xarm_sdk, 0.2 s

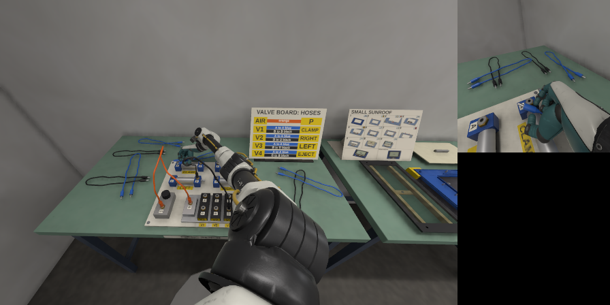R 526 -528 45, 17 62 -77, 96 -27 0, 9, tips 18 29 107, 18 64 108, 6 43 74, -10 40 66, -21 39 59. Base. Head -64 40. Camera 32 -83 660, 32 -68 -65, -90 -43 1
arm.set_servo_cartesian([526.2, -528.2, 45.4, -179.8, -39.8, 74.2])
arm.set_gripper_position(84)
arm.move_thumb(17.6, 29.2, 106.8)
arm.move_index(17.8, 64.1, 108.2)
arm.move_middle(6.1, 43.2, 73.9)
arm.move_ring(-10.0, 40.3, 65.9)
arm.move_little(-21.1, 39.3, 59.3)
base.move(0.0, 0.0, 0.0)
head.move(-64.4, 40.4)

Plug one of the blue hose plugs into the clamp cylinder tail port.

arm.set_servo_cartesian([525.6, -526.4, 45.4, -179.9, -39.8, 74.3])
arm.set_gripper_position(45)
arm.move_thumb(17.5, 31.3, 106.7)
arm.move_index(18.3, 59.3, 108.1)
arm.move_middle(6.1, 43.2, 74.0)
arm.move_little(-20.8, 38.8, 58.9)
base.move(-0.1, -0.1, 0.0)
